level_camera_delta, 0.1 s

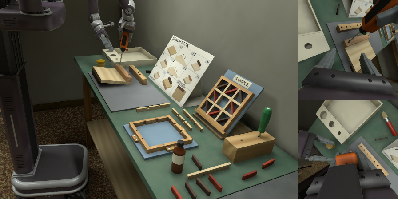R -120 412 1610, -10 89 44, 98 17 -13, 46. L -223 488 1647, 51 72 -46, -16 -45 -88, 75. Base. Camera 637, 3 45 89, 100 -6 0

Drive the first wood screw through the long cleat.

R498507499500500500490 L501500500500500500500 B500500500
